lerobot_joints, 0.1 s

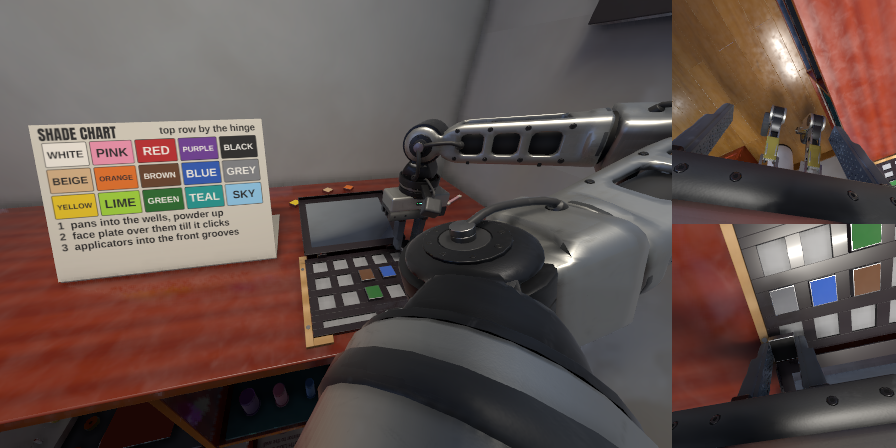R joints 68 138 -73 132 -77 82 -134, 140 -478 46, -1 0 -100, 77 64 -1, 27. L joints 139 27 -115 81 -49 98 -133, 442 147 253, 0 0 -100, 0 -100 0, 110. Torso joints 219. Base. Head -60 34. Camera 84 -77 350, 41 -72 -57, -87 -50 0
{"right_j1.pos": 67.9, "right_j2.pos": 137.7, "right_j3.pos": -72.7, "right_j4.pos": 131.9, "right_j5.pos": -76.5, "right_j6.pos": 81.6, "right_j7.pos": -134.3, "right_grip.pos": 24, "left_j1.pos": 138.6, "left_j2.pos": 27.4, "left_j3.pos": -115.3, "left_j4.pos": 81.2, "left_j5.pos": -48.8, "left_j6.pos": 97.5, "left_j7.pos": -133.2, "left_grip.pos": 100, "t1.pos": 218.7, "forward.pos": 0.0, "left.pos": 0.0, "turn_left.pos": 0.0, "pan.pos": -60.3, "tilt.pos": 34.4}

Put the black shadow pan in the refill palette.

{"right_j1.pos": 67.6, "right_j2.pos": 136.1, "right_j3.pos": -74.6, "right_j4.pos": 133.5, "right_j5.pos": -78.4, "right_j6.pos": 79.0, "right_j7.pos": -132.1, "right_grip.pos": 15, "left_j1.pos": 138.6, "left_j2.pos": 27.4, "left_j3.pos": -115.3, "left_j4.pos": 81.2, "left_j5.pos": -48.7, "left_j6.pos": 97.5, "left_j7.pos": -133.2, "left_grip.pos": 100, "t1.pos": 218.7, "forward.pos": 0.0, "left.pos": 0.0, "turn_left.pos": 0.0, "pan.pos": -60.1, "tilt.pos": 34.4}
